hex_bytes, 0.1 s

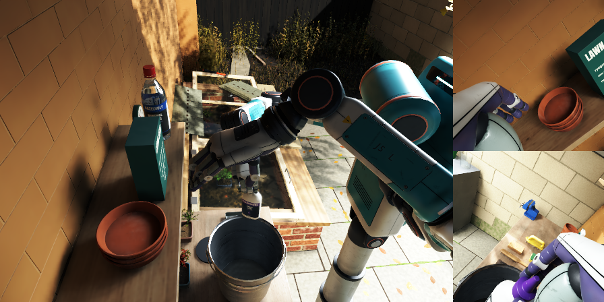R 82 703 706, 18 98 2, 11 0 -99, 22, tips 15 27 122, 21 65 123, 4 65 122, -12 59 119, -28 61 108. L -9 378 399, -21 98 -2, 97 21 8, 89, tips 15 5 122, 21 -99 120, 4 -100 123, -12 -100 120, -28 -99 100. Camera 1205, 0 62 79, 100 0 0

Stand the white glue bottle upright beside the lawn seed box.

7E27EA7377D57FB8FAEB780080080080080080080080080080080080080080080080080080080080080009C800800800800800800800800800800800800800800800
